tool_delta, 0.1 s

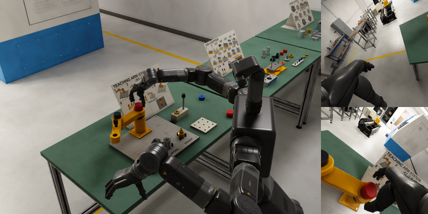R -163 999 1641, 0 100 0, -73 0 69, 76, tips 15 1 124, 24 92 126, 6 92 126, -10 40 64, -21 39 56. L -139 852 802, 0 100 0, 97 0 -24, 96, tips 15 12 123, 21 -106 124, 4 -106 125, -13 -107 122, -28 -104 102. Base. Camera 1234, -2 53 85, 100 3 0

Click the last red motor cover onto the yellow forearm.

R475486487500500504501t500499500i500500500m500500500r500500502l500500501 L500500500 B500500500
